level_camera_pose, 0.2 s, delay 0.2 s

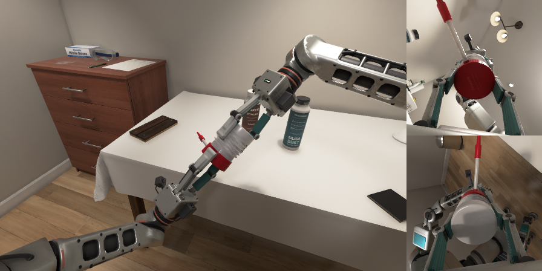R 75 274 434, -67 68 -30, 58 73 36, 74. L 31 320 414, 67 -68 30, -41 -67 -61, 75. Camera 511, 0 52 85, 100 0 0
R519569359433568470558573536074 L508580353567432530459433439075

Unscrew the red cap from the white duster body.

R525565363438573472567568530055 L505583352566432530459433439055
